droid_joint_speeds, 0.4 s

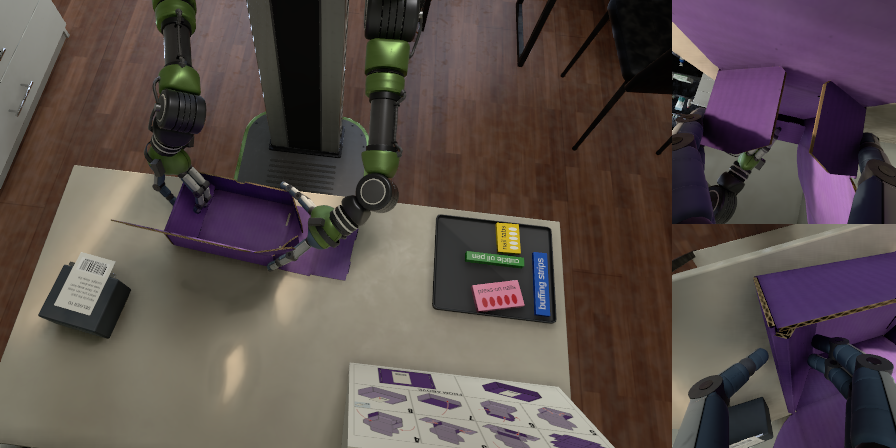R joints -16 -12 98 -33 -79 -53, 452 -169 45, 42 18 -89, 9 96 25, 44, tips 0 -26 146, 12 37 147, -12 33 146. L joints 3 2 67 71 -50 162, 483 44 49, -11 -87 -48, 99 -4 -14, 126, tips 0 89 138, 12 -84 142, -12 -89 139. Torso joints 757. Base. Camera 879 193 1034, -39 -3 -92, -12 99 2

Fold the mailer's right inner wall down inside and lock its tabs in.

[-0.03, 0.07, -0.07, -0.07, -0.09, -0.05, 0.72, 0.000, 0.018, 0.000, 0.000, 0.003, 0.000, 0.000, 0.003, 0.003, 0.00, 0.00, 0.00, 0.00, 0.00, 0.00, 0.00, 0.000, 0.000, 0.000, 0.000, 0.000, 0.000, 0.000, 0.000, 0.000, 0.000, 0.000, 0.000, 0.000]
